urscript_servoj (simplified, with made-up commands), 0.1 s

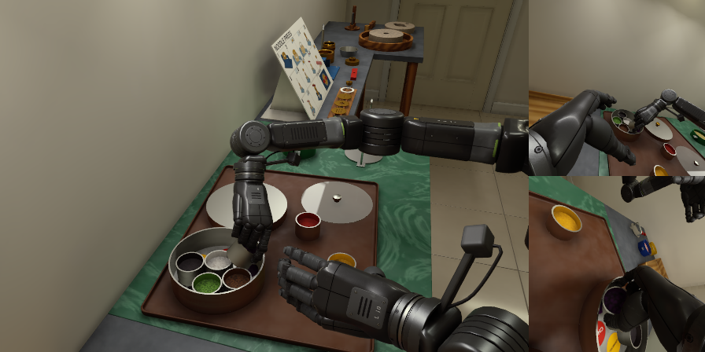R joints 92 23 -76 48 116 -81 -94, 632 -119 69, 25 10 -96, -36 93 1, 34, tips 15 13 124, 16 79 125, 6 45 63, -10 43 56, -22 42 51. L joints 51 36 -10 120 68 -71 61, 500 121 260, 13 -86 -50, -97 0 -24, 96, tips 15 12 123, 21 -106 124, 4 -106 125, -13 -107 122, -28 -104 102. Torso joints 223. Camera 565 547 676, 4 -84 -54, -100 -5 -1
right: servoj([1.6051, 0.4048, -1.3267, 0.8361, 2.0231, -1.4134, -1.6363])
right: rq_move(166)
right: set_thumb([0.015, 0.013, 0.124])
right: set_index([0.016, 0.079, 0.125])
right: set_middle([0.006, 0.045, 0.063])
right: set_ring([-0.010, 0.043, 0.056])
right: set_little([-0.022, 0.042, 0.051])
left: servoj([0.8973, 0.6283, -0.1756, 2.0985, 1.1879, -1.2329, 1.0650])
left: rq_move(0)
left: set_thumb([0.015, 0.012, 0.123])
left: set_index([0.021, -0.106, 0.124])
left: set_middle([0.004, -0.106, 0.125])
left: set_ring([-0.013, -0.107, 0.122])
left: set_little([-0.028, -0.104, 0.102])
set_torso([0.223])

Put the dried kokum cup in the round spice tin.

right: servoj([1.5752, 0.4019, -1.3230, 0.8313, 2.0123, -1.3944, -1.6553])
right: rq_move(205)
right: set_thumb([0.016, 0.033, 0.121])
right: set_index([0.017, 0.060, 0.122])
